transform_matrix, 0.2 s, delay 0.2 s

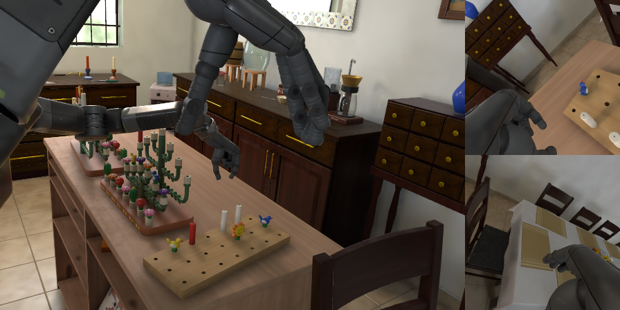R 440 -319 534, 0 0 -100, 100 0 0, 96, tips 15 -12 123, 21 106 124, 4 106 125, -13 107 122, -28 104 102. L 565 426 167, -1 0 -100, -97 -23 1, 14, tips 15 -26 124, 15 -68 126, 7 -43 73, -10 -40 66, -21 -40 59. Base. Camera 352 -688 637, 19 92 -34, 98 -17 8
right matrix: -0.001 1.000 -0.004 0.440 1.000 0.001 -0.002 -0.319 -0.002 -0.004 -1.000 0.534; gripper: 0.096; thumb: 0.015 -0.012 0.123; index: 0.021 0.106 0.124; middle: 0.004 0.106 0.125; ring: -0.013 0.107 0.122; little: -0.028 0.104 0.102
left matrix: 0.231 -0.973 -0.005 0.565 -0.973 -0.231 -0.002 0.426 0.001 0.005 -1.000 0.167; gripper: 0.014; thumb: 0.015 -0.026 0.124; index: 0.015 -0.068 0.126; middle: 0.007 -0.043 0.073; ring: -0.010 -0.040 0.066; little: -0.021 -0.040 0.059
base: 0.000 0.000 0.000

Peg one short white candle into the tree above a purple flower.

right matrix: -0.001 1.000 -0.003 0.440 1.000 0.001 -0.002 -0.320 -0.002 -0.003 -1.000 0.534
left matrix: 0.212 -0.977 0.000 0.604 -0.977 -0.212 0.000 0.378 0.000 0.000 -1.000 0.118; middle: 0.007 -0.044 0.073; ring: -0.010 -0.040 0.065
